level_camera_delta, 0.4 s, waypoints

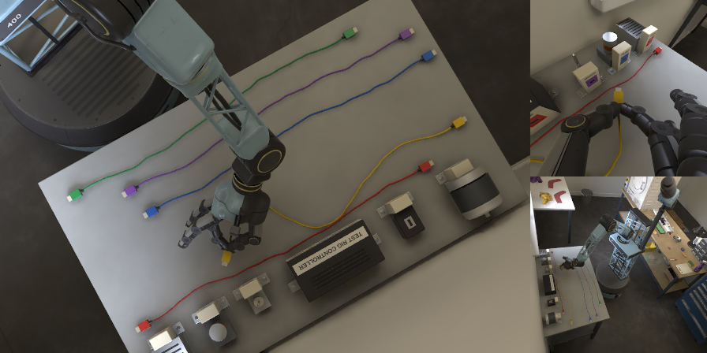R -73 1411 -26, -22 72 -66, -96 -3 28, 0, tips 0 -8 176, 30 94 177, 0 10 178, -30 94 177. Base. Camera 1486, 0 100 8, 100 0 0

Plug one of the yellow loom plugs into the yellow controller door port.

R547501534500464499500t500531481i500501500m500454468r500500500 B500500500
